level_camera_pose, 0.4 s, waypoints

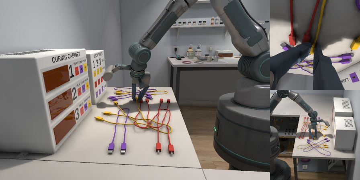R -5 293 819, -9 92 37, -100 -10 1, 12. Base. Camera 314, -1 30 96, 100 3 0
R499573455491592537400490501012 B500500500

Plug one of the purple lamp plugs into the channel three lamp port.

R499573455491592537400490501022
